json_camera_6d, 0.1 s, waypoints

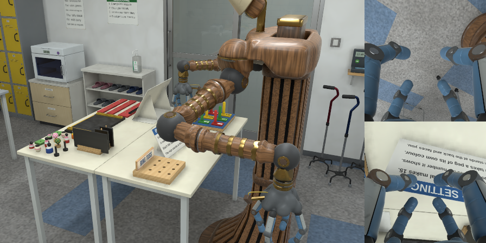R 5 -89 2320, 0 93 37, -88 17 -44, 49, tips 0 -34 179, 34 0 179, 0 35 179, -35 0 179. L 310 368 1148, 0 93 36, -80 -22 56, 80, tips 0 49 179, 49 0 179, 0 -50 179, -50 0 179. Base. Camera 1755, 1 -93 -37
{"right": {"position": [0.005, -0.089, 2.320], "rotation": [0.472, 0.328, -0.819, -0.882, 0.173, -0.439], "gripper": 0.049, "thumb": [0.000, -0.034, 0.179], "index": [0.034, 0.000, 0.179], "middle": [0.000, 0.035, 0.179], "ring": [-0.035, 0.000, 0.179]}, "left": {"position": [0.310, 0.368, 1.148], "rotation": [-0.597, 0.288, -0.748, -0.802, -0.218, 0.556], "gripper": 0.080, "thumb": [0.000, 0.049, 0.179], "index": [0.049, 0.000, 0.179], "middle": [0.000, -0.050, 0.179], "ring": [-0.050, 0.000, 0.179]}, "base": [0.000, 0.000, 0.000]}

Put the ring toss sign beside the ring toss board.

{"right": {"position": [-0.023, -0.069, 2.270], "rotation": [0.458, 0.324, -0.828, -0.889, 0.165, -0.428], "gripper": 0.049, "thumb": [0.000, -0.034, 0.178], "index": [0.034, 0.000, 0.179], "middle": [0.000, 0.034, 0.178], "ring": [-0.034, 0.000, 0.179]}, "left": {"position": [0.310, 0.368, 1.148], "rotation": [-0.597, 0.288, -0.748, -0.802, -0.219, 0.556], "gripper": 0.080, "thumb": [0.000, 0.049, 0.180], "index": [0.049, 0.000, 0.178], "middle": [0.000, -0.049, 0.178], "ring": [-0.049, 0.000, 0.178]}, "base": [0.000, 0.000, 0.000]}
